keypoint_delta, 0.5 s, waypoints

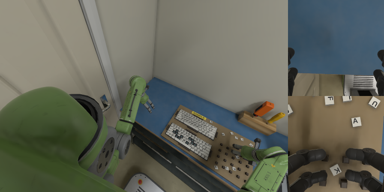R 589 750 187, 18 93 31, 87 0 -50, 27, tips 18 -21 131, 18 21 131, -18 21 131, -18 -22 131. L -6 654 485, 12 98 17, 81 0 -58, 126, tips 18 74 147, 18 -74 147, -18 -74 147, -18 74 147. Base. Camera 788, 0 75 66, 100 0 0

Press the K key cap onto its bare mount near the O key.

R499501501501500500501500500t500500500i500500500m500500500r500500500 L500500500 B500500500
